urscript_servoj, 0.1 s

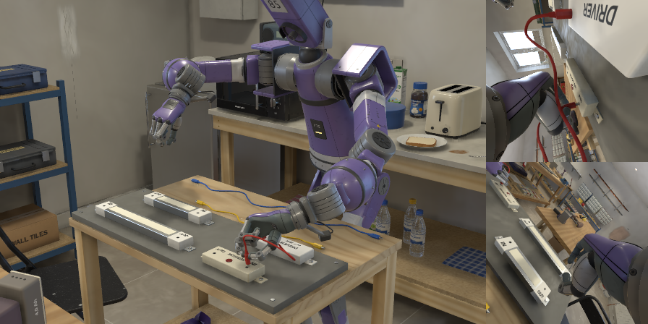R joints 114 47 -82 113 50 -68 45, 580 -119 190, 23 -9 -97, 90 39 18, 12, tips 17 28 106, 17 66 108, 7 43 74, -10 40 66. L joints 82 41 -39 40 117 -47 -143, 733 372 68, 86 10 -51, -14 99 -5, 0, tips 16 -35 106, 19 -56 108, 6 -45 63, -11 -43 56. Torso joints 419. Base. Camera 1578 1277 689, -65 -70 -31, -73 69 -1
servoj([1.9861, 0.8277, -1.4302, 1.9690, 0.8780, -1.1834, 0.7895]) # right
rq_move(223) # right
set_thumb([0.017, 0.028, 0.106]) # right
set_index([0.017, 0.066, 0.108]) # right
set_middle([0.007, 0.043, 0.074]) # right
set_ring([-0.010, 0.040, 0.066]) # right
servoj([1.4253, 0.7071, -0.6824, 0.7025, 2.0504, -0.8159, -2.4926]) # left
rq_move(254) # left
set_thumb([0.016, -0.035, 0.106]) # left
set_index([0.019, -0.056, 0.108]) # left
set_middle([0.006, -0.045, 0.063]) # left
set_ring([-0.011, -0.043, 0.056]) # left
set_torso([0.419])
set_base([0.000, 0.000, 0.0000])

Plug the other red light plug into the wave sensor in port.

servoj([1.9869, 0.8264, -1.4301, 1.9673, 0.8788, -1.1839, 0.7887]) # right
rq_move(222) # right
set_thumb([0.017, 0.027, 0.106]) # right
servoj([1.4140, 0.7117, -0.6791, 0.7116, 2.0520, -0.8124, -2.4941]) # left
rq_move(255) # left
set_thumb([0.021, -0.059, 0.090]) # left
set_index([0.024, -0.034, 0.091]) # left
set_middle([0.006, -0.044, 0.063]) # left
set_base([0.000, 0.000, 0.0001])
